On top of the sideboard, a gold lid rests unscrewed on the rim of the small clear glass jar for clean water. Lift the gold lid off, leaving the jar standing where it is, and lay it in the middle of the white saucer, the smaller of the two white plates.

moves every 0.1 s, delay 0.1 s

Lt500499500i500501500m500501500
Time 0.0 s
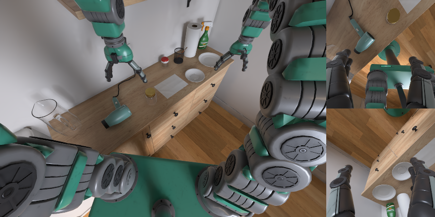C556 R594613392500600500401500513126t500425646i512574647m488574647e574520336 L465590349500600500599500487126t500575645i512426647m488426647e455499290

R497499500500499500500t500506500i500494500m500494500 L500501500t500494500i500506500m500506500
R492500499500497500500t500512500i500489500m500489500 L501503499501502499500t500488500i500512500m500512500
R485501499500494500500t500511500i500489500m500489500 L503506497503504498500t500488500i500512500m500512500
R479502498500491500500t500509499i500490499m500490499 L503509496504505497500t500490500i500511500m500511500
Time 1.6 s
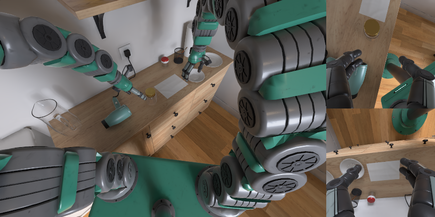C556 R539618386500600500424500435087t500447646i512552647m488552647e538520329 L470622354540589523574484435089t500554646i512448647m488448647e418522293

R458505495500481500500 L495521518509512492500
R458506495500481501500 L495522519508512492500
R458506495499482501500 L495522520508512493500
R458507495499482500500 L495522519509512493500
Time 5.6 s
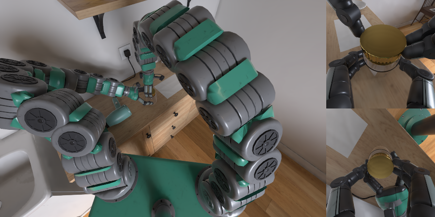C556 R484643378500600500487500401054t500462645i512533646m488533646e503536330 L482658378581556515518500402065t500543645i512461647m488461647e392576336

R500498500t500514497i500489498m500488498 Li500512499
R500497500m500489498 Lt500486498
R500496500
R500495500
R500491500
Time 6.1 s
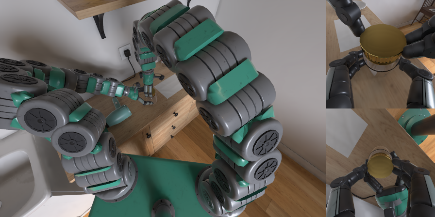C556 R484641378500600500487500401054t500462645i512533646m488533646e504535330 L482658378581556515518500402065t500543645i512461647m488461647e392576336

R500489500 Li500511499m500511499
R502485502 Lt500493500i500505500m500505500
R506480505 Lt500501500i500499500m500500501
R517483512 Lm500499500
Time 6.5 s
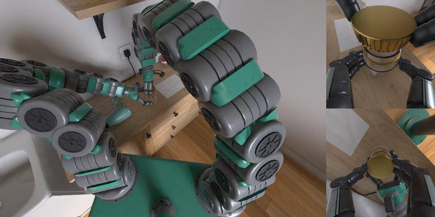C556 R485634379500600500487500401054t500462645i512533646m488533646e506531329 L482658378581556515518500402067t500544646i512460647m488460647e392576335

R530491521500500499500 Lt500502500i500499500m500499500
R538499528 L499499500t500502500i500498500m500498500
R541505532 L496497499t500503500i500497500m500497500
R542508532 L491494498t500508500i500490500m500490500
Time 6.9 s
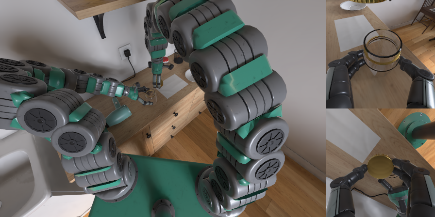C556 R500633390500600500487500401054t500462645i512533646m488533646e517532338 L481658377581556515518500402072t500546645i512458647m488458647e391575335

R542509532 L486491498t500513500i500485500m500485500
R543510532 L481487497i500486500m500486500
R543510532 L476483496m500492499
R543509532 L471480495500501500500
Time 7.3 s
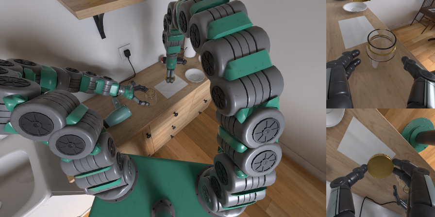C556 R519637403500600499487499401054t500462645i512533646m488533646e530536350 L473652376581556515518500402099t500559646i512443647m488443647e387570329

R542509532 L468479494
R542511531 L469480495
R542510531 L474482495
R542510532 L481487497
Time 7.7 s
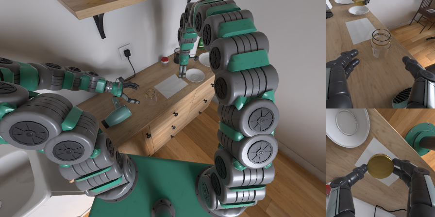C556 R538641417500600499487500401054t500462645i512533646m488533646e544543361 L460643374581556515518500402100t500559646i512442647m488442646e382562321

R543513532 L488491498500501499500
R541513531 L492496499
R537518528
R530520524 L499500500
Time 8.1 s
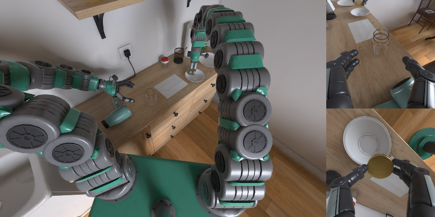C556 R556647431500600499487499401054t500462645i512533646m488533646e557554372 L457641373582556514517500401100t500559646i512442647m488442646e381560319

R523523518e521526513
R513520511e515521507
R507520505
R502513501 L500500500
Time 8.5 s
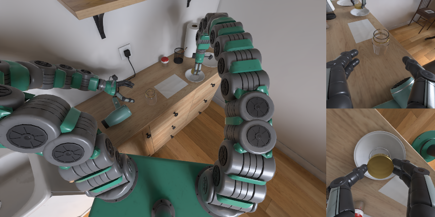C556 R563655436501600499487500401054t500462645i512533646m488533646e563564377 L456641373582556514517500401100t500559646i512442647m488442646e381560319

hold
R499500501
hold
R499501500
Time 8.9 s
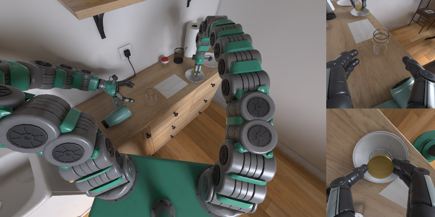C556 R563656436501600500487500401054t500462645i512533646m488533646e563564377 L457641373582556514517500401100t500559646i512442647m488442646e381560319

hold
hold
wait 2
R500506499
R501512499
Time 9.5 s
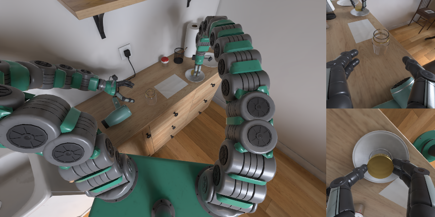C556 R563657436501600500487500401054t500462645i512533646m488533646e563564377 L457641373582556514517500401100t500559646i512442647m488442646e381560319

R502513499
R501511499
R500509499
R500506499
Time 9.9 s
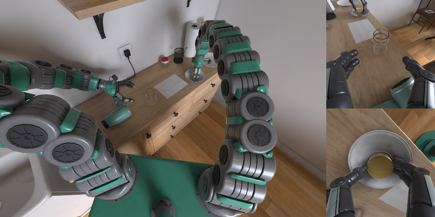C556 R564662436500600500487500401054t500462645i512533646m488533646e563567378 L457641373582556514517500401100t500559646i512442647m488442646e381560319

R501503500
hold
hold
hold
hold
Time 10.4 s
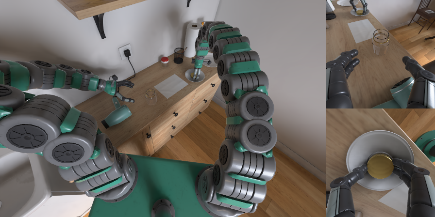C556 R564663436501600500487500401054t500463645i512533646m488533646e563567378 L457641373582556514517500401100t500559646i512442647m488442646e381560319

R500500500500500501500
hold
hold
R500499500t500507499i500494499m500494499
R500498500t500500501i500499500m500499500
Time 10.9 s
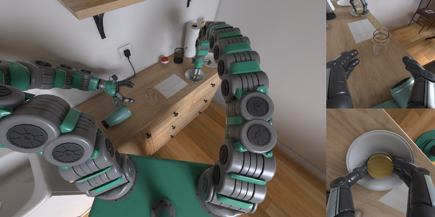C556 R564663436500600500487500401054t500462645i512533646m488533646e564567378 L457641373582556514517500401100t500559646i512442647m488442646e381560319

R500497500t500499500i500501500m500501500
R500496500t500499500i500502500m500502500
R500492500t500499499i500503500m500503500
R500487500t500498500i500503500m500503500
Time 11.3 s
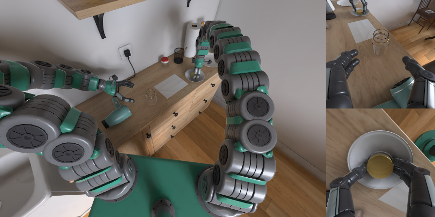C556 R564661436500600500487500401058t500460645i512535646m488535646e564566377 L457641373582556514517500401100t500559646i512442647m488442646e381560319

R500479498t500492500i500510500m500509500
R500471494t500487500i500514500m500514500e501483490
R500465486t500487500i500516500m500516500e502476483
R500463480t500492500e501473476
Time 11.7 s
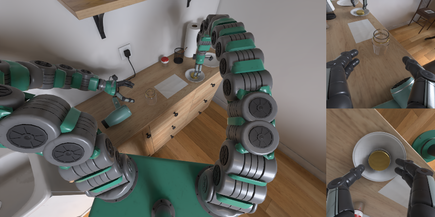C556 R564651434500600500487500401078t500450645i512546647m488546647e564558372 L457641373582556514517500401100t500559646i512442647m488442646e381560319

R500467477e500477474
R499477477e501486476
R499484482e502493482
R500492488e502498489
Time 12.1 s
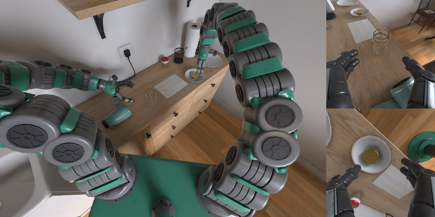C556 R563638424500600501487501401092t500445645i512554647m488554647e563550362 L457641373582556514517500401100t500559646i512442647m488442646e381560319

R500496494e502500495
hold
hold
hold
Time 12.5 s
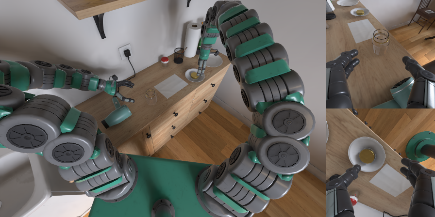C556 R563637422500600500487500401092t500445645i512554647m488554647e564550361 L457641373582556514517500401100t500559646i512442647m488442646e381560319

hold
R500499500
hold
hold
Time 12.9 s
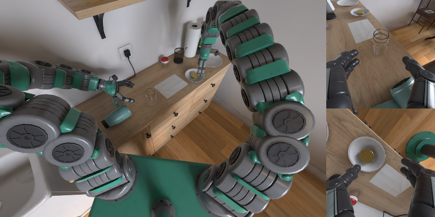C556 R563637422500600500487500401092t500445645i512554647m488554647e564550361 L457641373582556514517500401100t500559646i512442647m488442646e381560319

hold
hold
hold
hold
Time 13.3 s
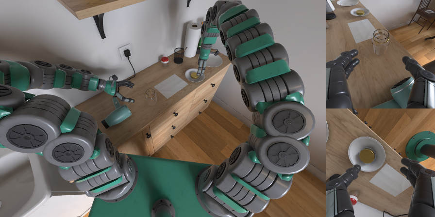C556 R563637422500600500487500401092t500445645i512554647m488554647e564550361 L457641373582556514517500401100t500559646i512442647m488442646e381560319

hold
hold
hold
hold
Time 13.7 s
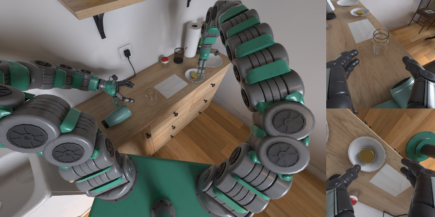C556 R563637422500600500487500401092t500445645i512554647m488554647e564550361 L457641373582556514517500401100t500559646i512442647m488442646e381560319

done
